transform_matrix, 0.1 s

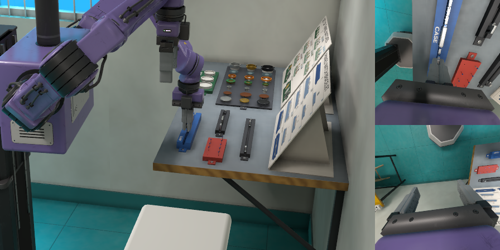R 387 -173 391, 0 0 -100, 0 100 0, 94. L 405 273 54, 0 0 -100, 100 -8 0, 4. Base. Camera 530 -1562 868, -6 91 -40, 100 8 3
right matrix: -1.000 0.000 -0.001 0.387 0.000 1.000 0.001 -0.173 0.001 0.001 -1.000 0.391; gripper: 0.094
left matrix: 0.076 0.997 0.001 0.405 0.997 -0.076 0.000 0.273 0.000 0.001 -1.000 0.054; gripper: 0.004
base: 0.000 0.000 0.000

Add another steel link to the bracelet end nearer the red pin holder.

right matrix: -1.000 0.001 0.000 0.387 0.001 1.000 0.001 -0.173 0.000 0.001 -1.000 0.391
left matrix: 0.076 0.997 0.002 0.405 0.997 -0.076 0.001 0.273 0.001 0.002 -1.000 0.041; gripper: 0.000
